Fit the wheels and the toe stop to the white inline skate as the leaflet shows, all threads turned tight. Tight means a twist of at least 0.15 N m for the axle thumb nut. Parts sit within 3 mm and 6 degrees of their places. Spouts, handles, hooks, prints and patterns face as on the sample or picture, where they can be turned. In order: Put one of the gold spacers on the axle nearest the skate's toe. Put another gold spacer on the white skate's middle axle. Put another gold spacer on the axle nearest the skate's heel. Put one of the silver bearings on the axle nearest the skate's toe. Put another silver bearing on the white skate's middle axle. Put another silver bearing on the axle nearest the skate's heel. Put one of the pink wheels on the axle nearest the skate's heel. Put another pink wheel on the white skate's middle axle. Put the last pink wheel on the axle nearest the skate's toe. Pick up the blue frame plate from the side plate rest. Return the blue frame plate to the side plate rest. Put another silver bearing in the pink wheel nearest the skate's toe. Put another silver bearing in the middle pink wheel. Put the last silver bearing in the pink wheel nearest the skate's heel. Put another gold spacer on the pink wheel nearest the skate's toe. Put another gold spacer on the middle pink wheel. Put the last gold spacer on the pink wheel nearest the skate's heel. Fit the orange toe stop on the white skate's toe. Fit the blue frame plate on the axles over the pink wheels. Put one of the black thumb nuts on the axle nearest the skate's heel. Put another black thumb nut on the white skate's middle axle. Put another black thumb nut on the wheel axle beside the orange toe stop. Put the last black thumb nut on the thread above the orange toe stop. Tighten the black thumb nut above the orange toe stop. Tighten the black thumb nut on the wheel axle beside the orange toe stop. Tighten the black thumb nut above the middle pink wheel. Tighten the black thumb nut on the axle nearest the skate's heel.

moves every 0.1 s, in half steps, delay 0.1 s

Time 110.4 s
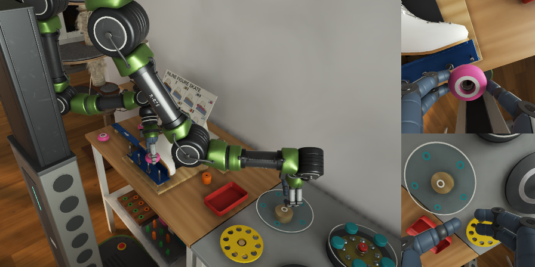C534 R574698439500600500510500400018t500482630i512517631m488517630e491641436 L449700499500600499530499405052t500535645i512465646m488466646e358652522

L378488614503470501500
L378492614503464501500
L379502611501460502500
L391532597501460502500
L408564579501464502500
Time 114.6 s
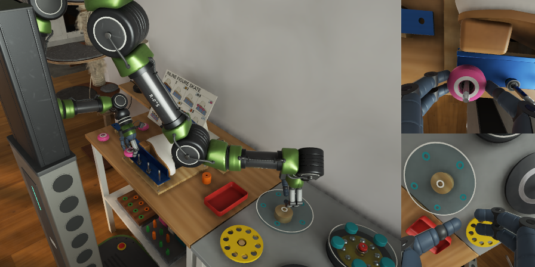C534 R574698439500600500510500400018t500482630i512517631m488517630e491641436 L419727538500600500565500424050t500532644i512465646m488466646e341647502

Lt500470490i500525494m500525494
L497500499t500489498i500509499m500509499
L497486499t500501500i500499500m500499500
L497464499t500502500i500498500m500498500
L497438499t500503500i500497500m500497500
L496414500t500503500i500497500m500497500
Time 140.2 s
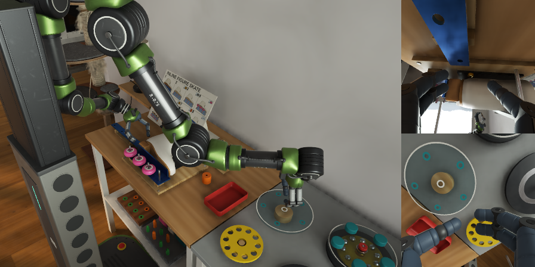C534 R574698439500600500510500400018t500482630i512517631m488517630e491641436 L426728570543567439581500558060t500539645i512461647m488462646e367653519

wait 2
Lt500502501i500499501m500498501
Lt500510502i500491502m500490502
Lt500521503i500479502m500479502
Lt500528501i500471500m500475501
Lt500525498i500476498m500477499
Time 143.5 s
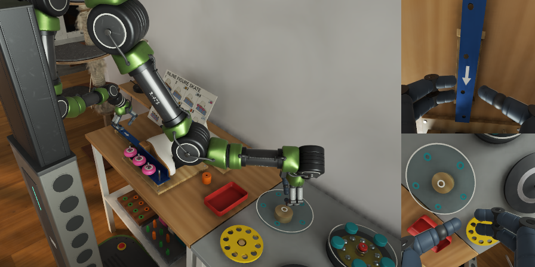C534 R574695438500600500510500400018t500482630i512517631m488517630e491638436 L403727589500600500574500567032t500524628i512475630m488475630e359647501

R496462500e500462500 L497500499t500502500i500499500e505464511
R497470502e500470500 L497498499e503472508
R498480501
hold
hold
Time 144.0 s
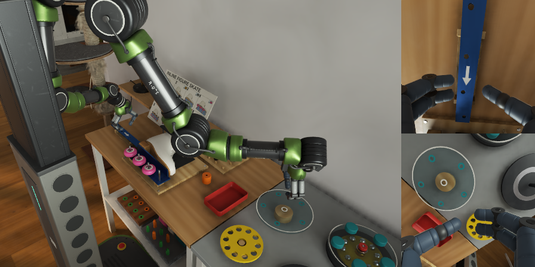C534 R574689439500600500510500400018t500482630i512517631m488517630e491631436 L403727589500600500574500567039t500528629i512473631m488473631e360641502

hold
L496514500
L496530500
L496546500501500497500
L497552499
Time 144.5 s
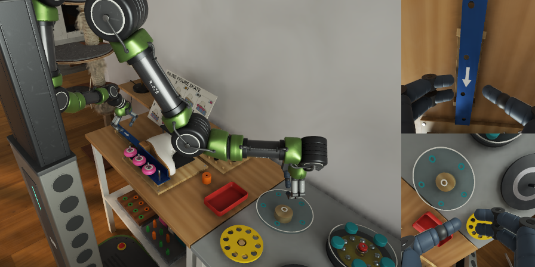C534 R574688439500600500510500400018t500482630i512517631m488517630e491631436 L403730589500600500574500567039t500529629i512473631m488473631e360641503

L497548499
L497538499
L497524499
hold
hold
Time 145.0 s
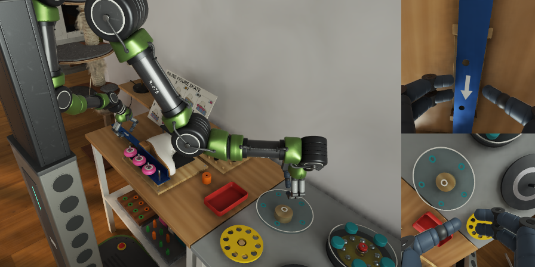C534 R574688439500600500510500400018t500482630i512517631m488517630e491631436 L403738589501600500575499567039t500529629i512473631m488473631e362642506

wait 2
Lt500495500i500505500m500505500
hold
Lt500495500i500505500m500505500
Lt500495500i500505500m500505500
Lt500495500i500505500m500499500
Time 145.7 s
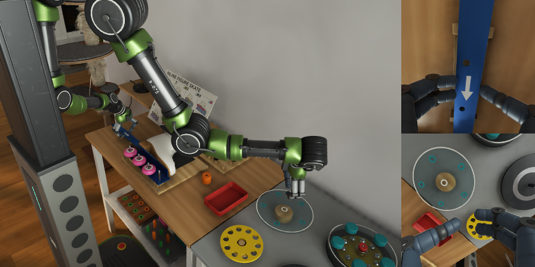C534 R574688439500600500510500400018t500482630i512517631m488517630e491631436 L403738589501600500575499567030t500524629i512477631m488477631e362642506

Lt500495500i500502500
Lt500495500i500500499
Lt500498499i500503498m500503499
Lt500493496i500508497m500508498
Lt500489493i500513495m500511496
Lt500487492i500513494m500512495
Li500513494
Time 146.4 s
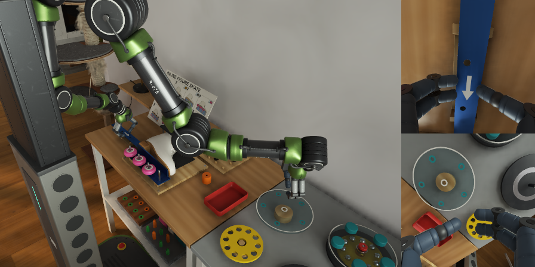C534 R574688439500600500510500400018t500482630i512517631m488517630e491631436 L403738589501600500575499567025t500520629i512478631m488478631e362642506

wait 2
L497490499
L501480502500502500500
L513474509501506502500
L526474519503512501500
L541480528503516501500
L550488535503520501500
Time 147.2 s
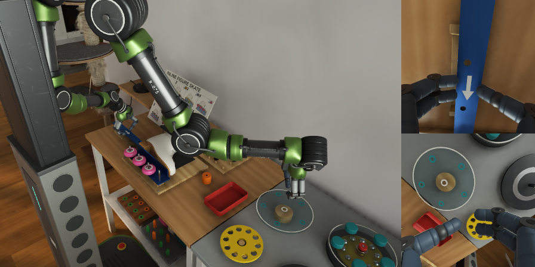C534 R574688439500600500510500400018t500482630i512517631m488517630e491631436 L405734590500600501577500564025t500520629i512478631m488478631e362642508

L555494539504522502500
L557498538504524502500
L561498533504524500500
L562500527504526500500
L561504518502526499500
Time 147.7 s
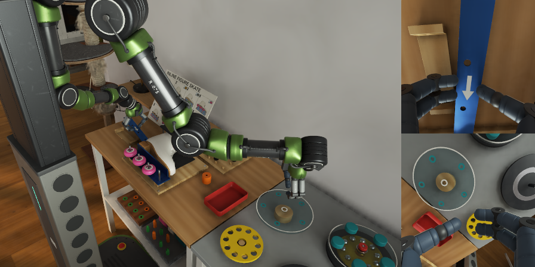C534 R574688439500600500510500400018t500482630i512517631m488517630e491631436 L417734598499600503586499551025t500520629i512478631m488478631e366643518

L560506509500526500500
L560506505500526500500
L558506502500524500500
L552506500499522498500
L547506499499520498500
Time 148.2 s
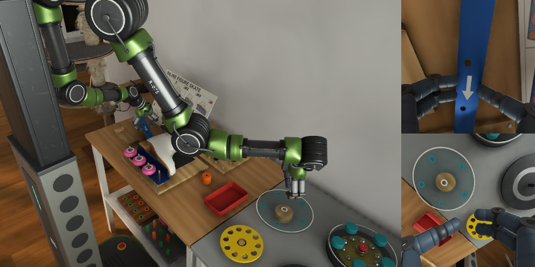C534 R574688439500600500510500400018t500482630i512517631m488517630e491631436 L429735600499600504594499535025t500520629i512478631m488478631e371643526

L531502500
L516500499502508499500
hold
hold
hold
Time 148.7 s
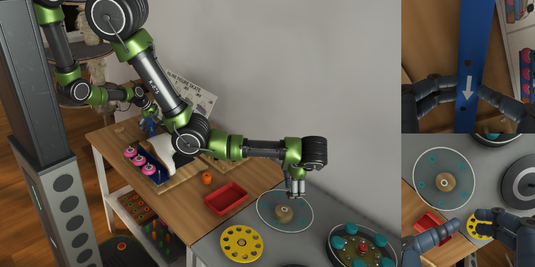C534 R574688439500600500510500400018t500482630i512517631m488517630e491631436 L435736599500600504596499528025t500520629i512478631m488478631e373643529

L503500489499502498500
L506502480
L510502470498504501500
L509500469
L508500467
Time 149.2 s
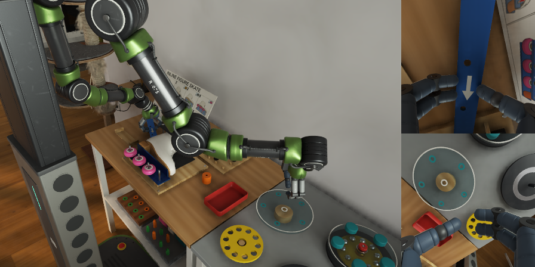C534 R574688439500600500510500400018t500482630i512517631m488517630e491631436 L436736596500600504596499526025t500520629i512478631m488478631e372643528

L506500468
L505500471
L505498473
L505498473
L503500475
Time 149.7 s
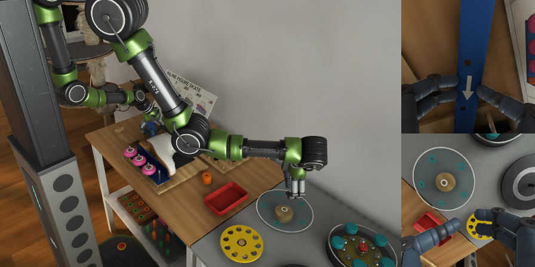C534 R574688439500600500510500400018t500482630i512517631m488517630e491631436 L438736591499600504597500526025t500520629i512478631m488478631e371643525

L502500477499504498500
L501500483499508498500
L501498490499510498500
L500498496500510500500
L499498498500510500500
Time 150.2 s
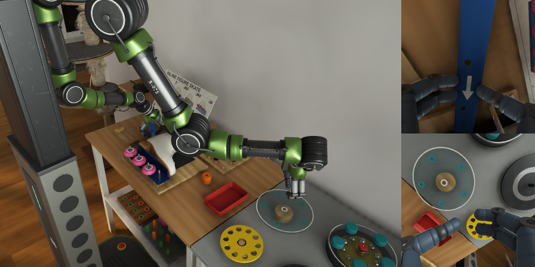C534 R574688439500600500510500400018t500482630i512517631m488517630e491631436 L439737587500600504598499522025t500520629i512478631m488478631e369643523

L498500501500508500500
L497500499499508498500
L497500499499508498500
L497498499500508500500
L497498499500506500500
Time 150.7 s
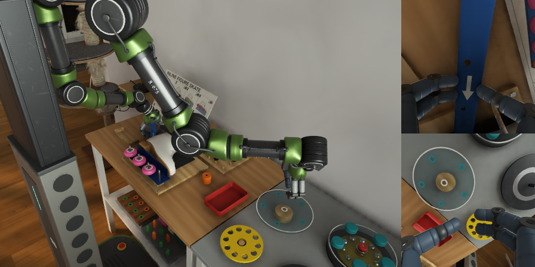C534 R574688439500600500510500400018t500482630i512517631m488517630e491631436 L439737587500600504599499516025t500520629i512478631m488478631e370643524

L496498498500506500500
L494500499500506500500
L493500497500508500500
L493500497500508500500
L492498498
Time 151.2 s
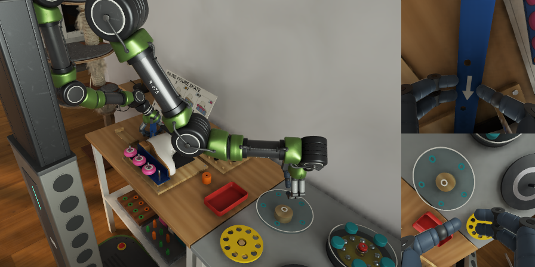C534 R574688439500600500510500400018t500482630i512517631m488517630e491631436 L438737586500600504599499512025t500520629i512478631m488478631e370643524

L490498499500506500500
L489498497500506500500
L489500497500506500500
L487500499
L488498500
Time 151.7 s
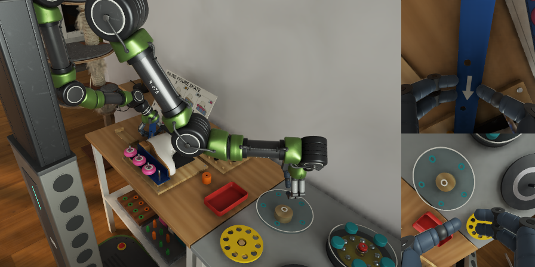C534 R574688439500600500510500400018t500482630i512517631m488517630e491631436 L436737586500600504600499507025t500520629i512478631m488478631e369643523

L488498500
L488498500
hold
hold
hold
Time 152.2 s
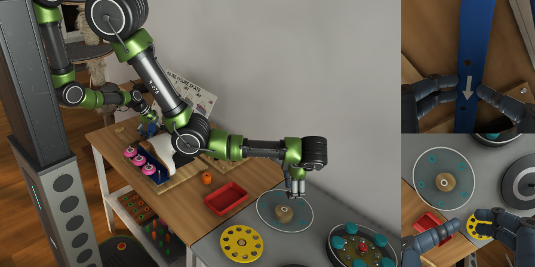C534 R574688439500600500510500400018t500482630i512517631m488517630e491631436 L435737586500600504600499507025t500520629i512478631m488478631e368643523

hold
L493500500
L490500499
L487498499
L486498500
L487494501502500499500
L487492506504496500500
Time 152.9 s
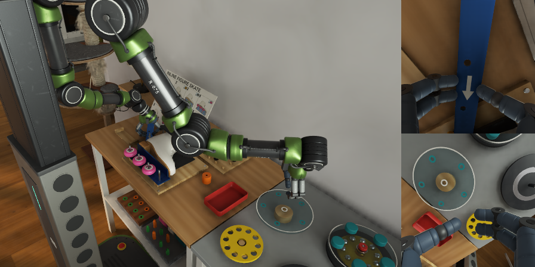C534 R574688439500600500510500400018t500482630i512517631m488517630e491631436 L434737586500600503600500507025t500520629i512478631m488478631e368643522

L488486507507494500500
L485482507510488501500
L472482501511484503500
L458484493511478503500
L446486489510474501500
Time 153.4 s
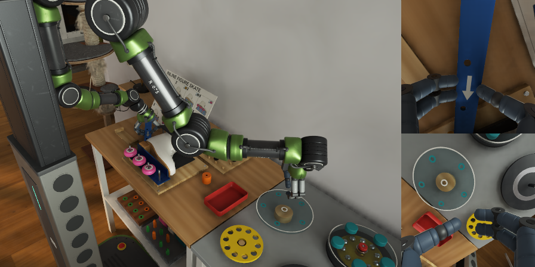C534 R574688439500600500510500400018t500482630i512517631m488517630e491631436 L431735587499600508599500512025t500520629i512478631m488478631e365643519

L442488487508472502500
L441488485508470502500
L442490482508470502500
L444492478506470501500
L445494473503472501500
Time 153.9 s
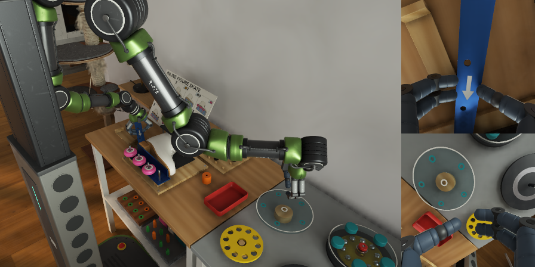C534 R574688439500600500510500400018t500482630i512517631m488517630e491631436 L420732584496599514595500531025t500520629i512478631m488478631e358642509

L446496470502472499500
L445498466500470500500
L448500466500470500500
L451500467501470502500
L458506470501474502500
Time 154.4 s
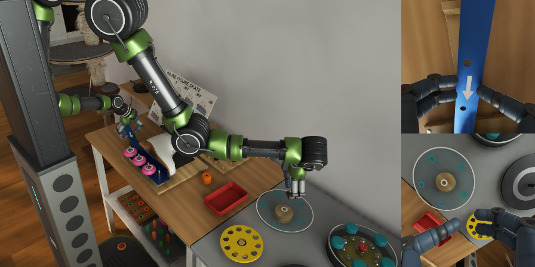C534 R574688439500600500510500400018t500482630i512517631m488517630e491631436 L410732579493599514587499550025t500520629i512478631m488478631e352639500

L467512478502480499500
L482512490502488499500
L494510499500492500500
L507504507
L513500513
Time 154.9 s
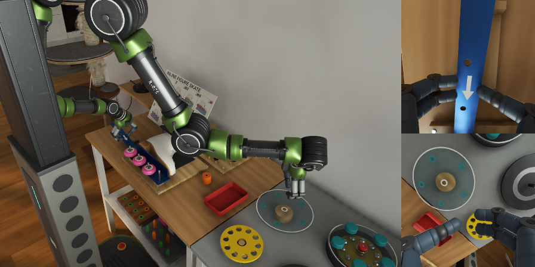C534 R574688439500600500510500400018t500482630i512517631m488517630e491631436 L404734575491599513579499561025t500520629i512478631m488478631e348638497

L517500515
L520498516
L520498516
L520498516
L520498516
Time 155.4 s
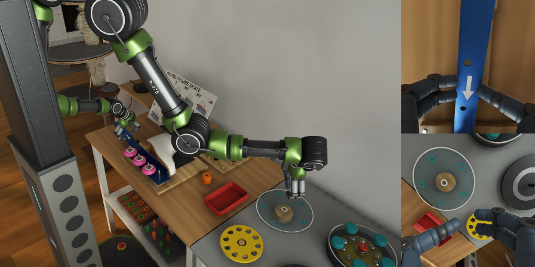C534 R574688439500600500510500400018t500482630i512517631m488517630e491631436 L408734577491599513579499561025t500520629i512478631m488478631e350639501

L520498516
L520500516
L518500517
L519498519
L520498516
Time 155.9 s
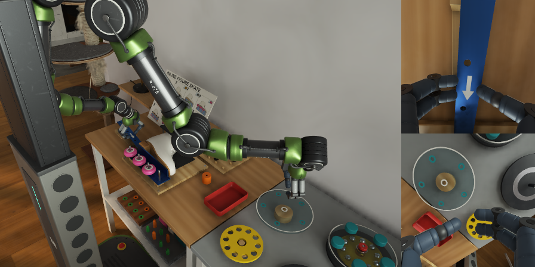C534 R574688439500600500510500400018t500482630i512517631m488517630e491631436 L412734581491599513579499561025t500520629i512478631m488478631e353640504

L520498516
L518498514
L511498510
hold
hold
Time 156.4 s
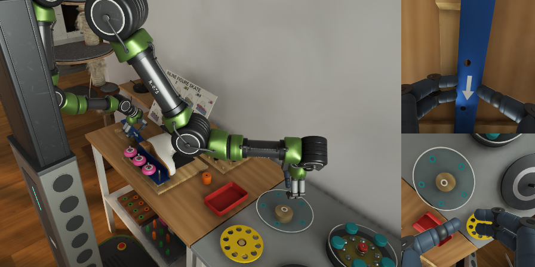C534 R574688439500600500510500400018t500482630i512517631m488517630e491631436 L416734584491599513579499561025t500520629i512478631m488478631e356641508

L498500501
hold
hold
L498490501499502498500
L501484502
L511484510498508497500
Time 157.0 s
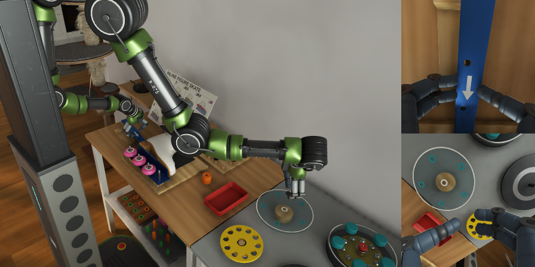C534 R574688439500600500510500400018t500482630i512517631m488517630e491631436 L417733584491599513579499561025t500520629i512478631m488478631e356641508

L526490519496514498500
L539496528496520498500
L545498533497524499500
L546500532499524498500
L546500532499524498500
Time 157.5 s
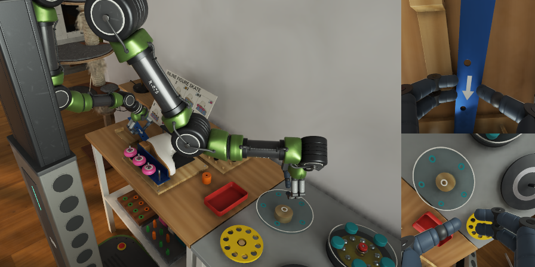C534 R574688439500600500510500400018t500482630i512517631m488517630e491631436 L423732588493599512585500552025t500520629i512478631m488478631e359642512

L547502530498524497500
L549504526497526495500
L550506523496528493500
L550506520495528492500
L545508519495526489500
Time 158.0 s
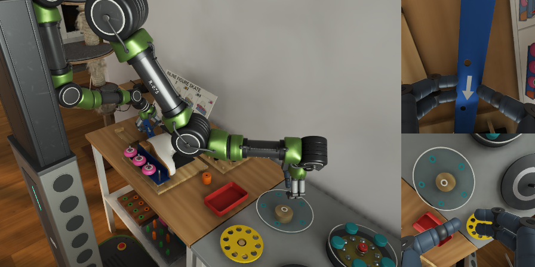C534 R574688439500600500510500400018t500482630i512517631m488517630e491631436 L434733594498599510594498534025t500520629i512478631m488478631e368643522

L536508515497520488500
L521508511499514487500
L508506505501508487500
L497504499501506490500
L492502495500506493500
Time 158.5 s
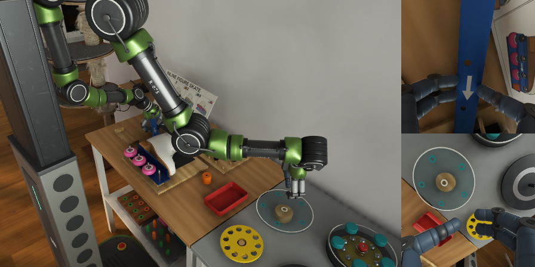C534 R574688439500600500510500400018t500482630i512517631m488517630e491631436 L439735596507599509596491525025t500520629i512478631m488478631e371643526

L491502494500508496500
L490500495501510497500
L491500496502510499500
L492500498500510500500
L493500497500510500500
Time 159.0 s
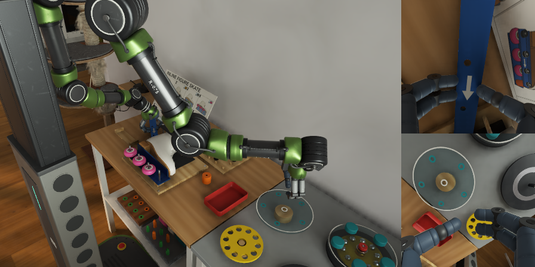C534 R574688439500600500510500400018t500482630i512517631m488517630e491631436 L438736595510599509598489518025t500520629i512478631m488478630e370643525

L493500497500512500500
L492500495500512500500
L492500498500510500500
L489500497500510500500
L486500497500508500500
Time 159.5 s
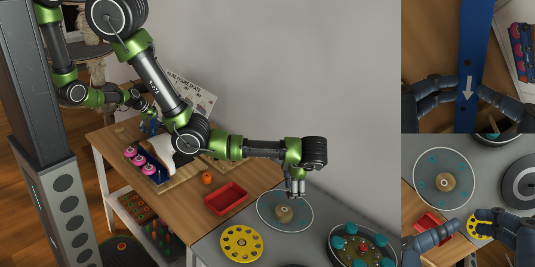C534 R574688439500600500510500400018t500482630i512517631m488517630e491631436 L437736595510599508599489511025t500520629i512478631m488478630e370643525

L486500497502510499500
L486498497502508499500
L489498497502506499500
L492498498500504500500
hold
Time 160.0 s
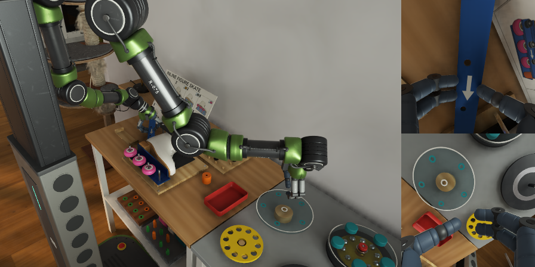C534 R574688439500600500510500400018t500482630i512517631m488517630e491631436 L435736594511599508599489506025t500520629i512478631m488478630e370643525

hold
L498500501
hold
hold
L500496500503498501500
L502494499505496504500
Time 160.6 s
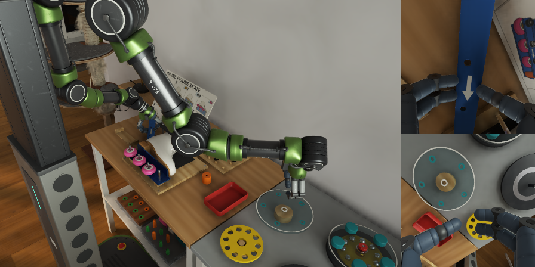C534 R574688439500600500510500400018t500482630i512517631m488517630e491631436 L435736594511599507599489506025t500520629i512478631m488478630e370643525

L502496499506496506500
L501502497t500486491i500512495
L494504499502498503500
L492504498
L490500499
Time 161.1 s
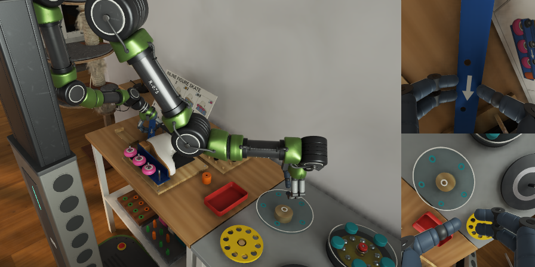C534 R574688439500600500510500400018t500482630i512517631m488517630e491631436 L435736594508599510599492507025t500520629i512478632m488478630e369643524

L488500500
hold
hold
L497492502501498502500
L497486507500496504500
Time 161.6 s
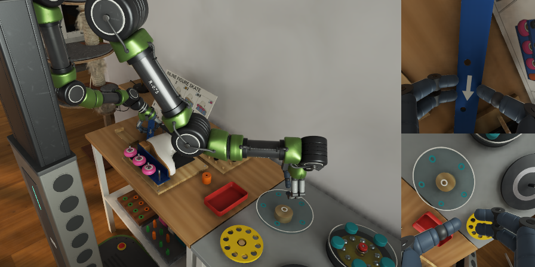C534 R574688439500600500510500400018t500482630i512517631m488517630e491631436 L434736594507599510599492508025t500520629i512478632m488478630e369643524

L486482516499490506500
L474482523497484507500
L459486528494478506500
L447488528493474507500
L438492518493470504500
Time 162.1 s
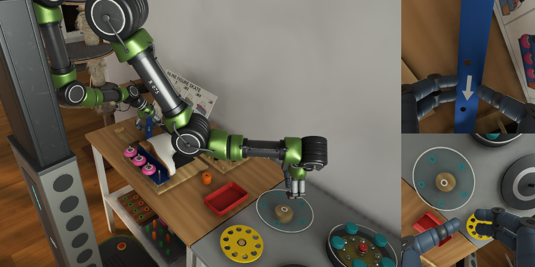C534 R574688439500600500510500400018t500482630i512517631m488517630e491631436 L431734597503600509599496515025t500520629i512478632m488478631e369643524

L432496505492466503500
L427500489496464500500
L426500483496462500500
L425502478497462499500
L426502476496462498500
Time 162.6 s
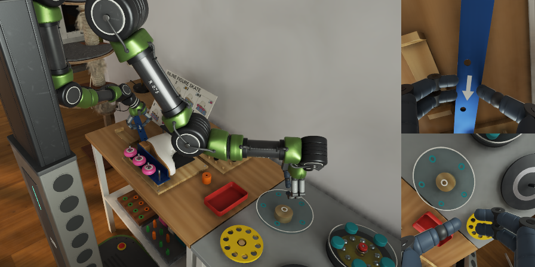C534 R574688439500600500510500400018t500482630i512517631m488517630e491631436 L418733598500600504593499538025t500520629i512478632m488478631e366643518

L426504476496462498500
L427504477496462498500
L435508479497466499500
L447512484498472501500
L465510489
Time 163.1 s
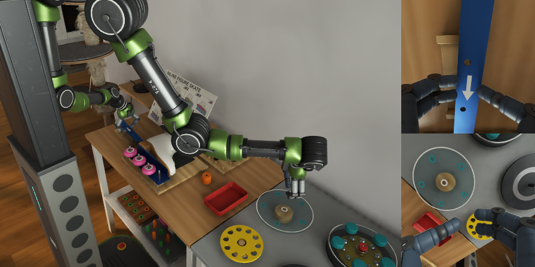C534 R574688439500600500510500400018t500482630i512517631m488517630e491631436 L404734594501600502580498560025t500520629i512478632m488478631e363642508

hold
L492502498
hold
hold
hold
L498506497
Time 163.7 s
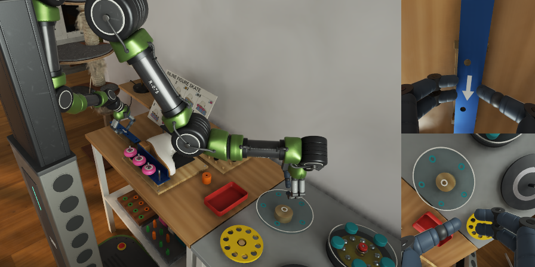C534 R574688439500600500510500400018t500482630i512517631m488517630e491631436 L400735592500600501575499566025t500520629i512478632m488478631e363642506

L498512497501500502500
L498516497
L500514500
hold
L498504501
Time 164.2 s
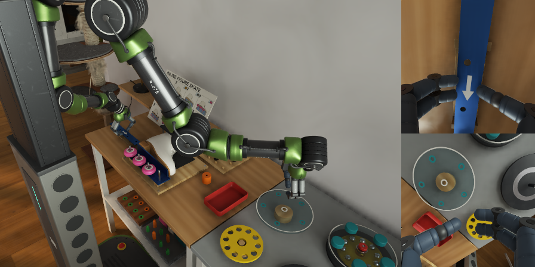C534 R574688439500600500510500400018t500482630i512517631m488517630e491631436 L400738592499600502575500566025t500520629i512478632m488478631e363642507

L497502499
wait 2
R489496521500498500500t500499500i500501500m500501500 Lt500493496i500507497m500506498
R479496546500494500500 L497498499t500500501i500501500m500501500
R465494583500490500500 L497486499t500502500i500498500m500498500
R455492613500486500500 L498470501t500503500i500497500m500497500
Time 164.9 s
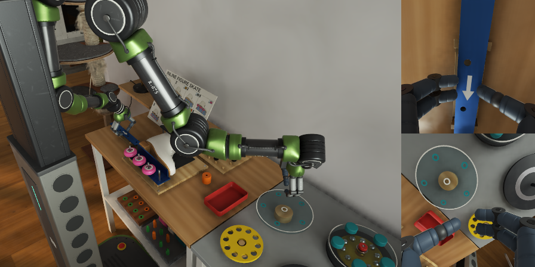C534 R573688442500600500512500401019t500481630i512518631m488518631e490632437 L400738592499600502575500566025t500521629i512478632m488478631e363642507

R446492636499484498500 L498446501t500506500i500494500m500494500
R442490645500484500500 L496424500t500506500
R440492649500482500500 L493400504496502498500t500505500i500497499m500497500
R438490650500482500500 L489378509496504498500
R438490650502482499500 L487360513496508498500
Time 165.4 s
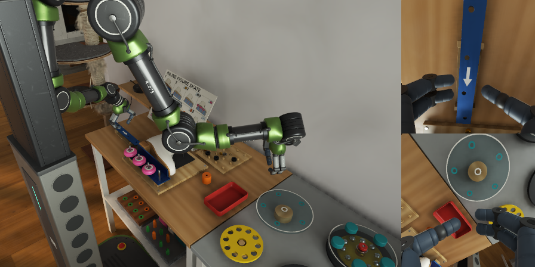C534 R563687470500600499522499403020t500481630i512518631m488518631e482636445 L400725592499600501575500566038t500528629i512473631m488473631e361641503

R439492651502482499500 L483348515496510498500
R441492650503482501500 L483342518497512499500
R439492651501482502500 L481340519497512499500
R441490650501482502500 L481342519498512501500
R441490650502482499500 L483350518500512500500
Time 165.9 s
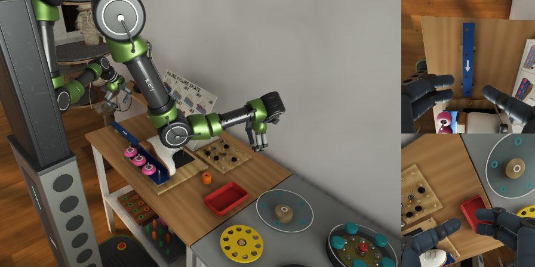C534 R550685503500600499536499407020t500481630i512518631m488518631e476637456 L396691596500600500580500560039t500528629i512473631m488473631e363641502

R441490650502480499500 L485380514500510500500
R439492651502480499500 L488412510500508500500
R439492651502482499500 L490450506
R440494649503482501500
R442500645503482501500
